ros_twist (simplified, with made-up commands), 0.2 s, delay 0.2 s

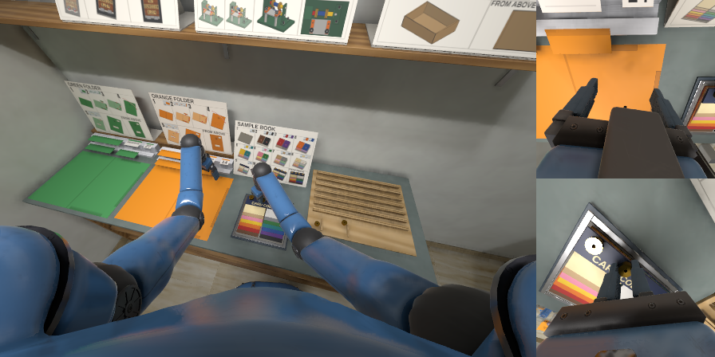R 537 54 50, 0 0 -100, 67 -74 0, 22. L 635 339 112, 8 -1 -100, -36 -93 -2, 94. Base. Camera 103 4 833, 58 3 -81, 6 -100 0

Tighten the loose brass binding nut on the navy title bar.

right_twist: {linear: {x: 0.000, y: 0.000, z: 0.000}, angular: {x: 0.00, y: 0.00, z: 0.00}}
right_gripper: {position: 0.033}
left_twist: {linear: {x: 0.000, y: 0.000, z: 0.000}, angular: {x: 0.00, y: 0.00, z: 0.00}}
left_gripper: {position: 0.094}
cmd_vel: {linear: {x: 0.000, y: 0.000}, angular: {z: 0.00}}
